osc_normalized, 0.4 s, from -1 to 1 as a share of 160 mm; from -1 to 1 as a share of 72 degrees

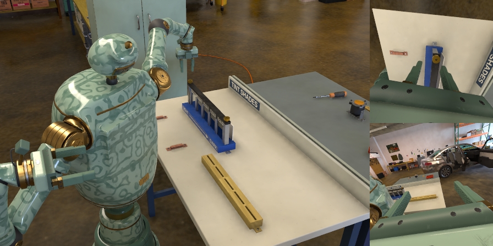R 255 -349 478, 59 81 -7, 81 -58 3, 110. L -113 766 243, -1 1 -100, 73 69 0, 46. Base. Camera 852 -857 1025, -45 74 -51, 86 51 -2

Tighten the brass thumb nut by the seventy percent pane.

[0.000, 0.000, 0.000, 0.000, 0.000, 0.000, -1.00, -0.077, -0.097, 0.187, 0.000, 0.000, 0.000, 0.16, 0.000, 0.000, 0.000]
